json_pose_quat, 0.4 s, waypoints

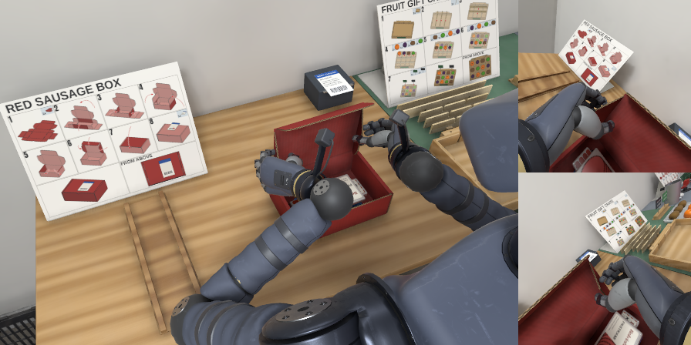R 531 -117 190, 77 39 -50, 45 -89 0, 25, tips 15 26 124, 21 64 125, 4 67 125, -12 68 122, -27 70 110. L 534 80 190, 76 -41 -50, -47 -88 1, 26, tips 15 -26 125, 21 -68 126, 4 -67 125, -13 -67 121, -27 -70 109. Base. Camera -54 317 832, 65 -20 -74, -34 -94 -4
{"right": {"position": [0.531, -0.117, 0.190], "rotation": [0.118, -0.842, -0.201, -0.487], "gripper": 0.025, "thumb": [0.015, 0.026, 0.124], "index": [0.021, 0.064, 0.125], "middle": [0.004, 0.067, 0.125], "ring": [-0.012, 0.068, 0.122], "little": [-0.027, 0.070, 0.110]}, "left": {"position": [0.534, 0.080, 0.190], "rotation": [0.124, 0.840, -0.208, 0.486], "gripper": 0.026, "thumb": [0.015, -0.026, 0.125], "index": [0.021, -0.068, 0.126], "middle": [0.004, -0.067, 0.125], "ring": [-0.013, -0.067, 0.121], "little": [-0.027, -0.070, 0.109]}, "base": [0.000, 0.000, 0.000]}

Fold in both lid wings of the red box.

{"right": {"position": [0.525, -0.185, 0.189], "rotation": [0.137, -0.828, -0.276, -0.469], "gripper": 0.051, "thumb": [0.015, 0.014, 0.124], "index": [0.021, 0.079, 0.125], "middle": [0.004, 0.079, 0.125], "ring": [-0.012, 0.079, 0.122], "little": [-0.027, 0.081, 0.110]}, "left": {"position": [0.521, 0.124, 0.189], "rotation": [0.130, 0.831, -0.265, 0.471], "gripper": 0.051, "thumb": [0.015, -0.014, 0.125], "index": [0.021, -0.080, 0.125], "middle": [0.004, -0.081, 0.125], "ring": [-0.013, -0.079, 0.121], "little": [-0.028, -0.081, 0.109]}}
